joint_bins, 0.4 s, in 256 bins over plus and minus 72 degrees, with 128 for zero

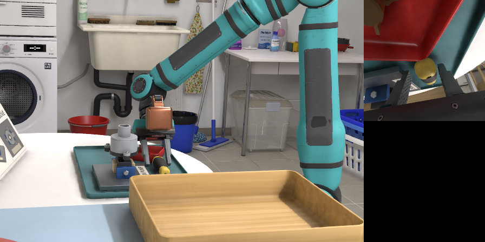R joints 31 0 130 35 76 -137, 489 -112 740, 0 65 -76, -100 1 0, 49. Camera 874 1430 1217, -27 -94 -22, -96 27 5

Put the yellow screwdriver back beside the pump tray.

133 124 118 124 141 133 172
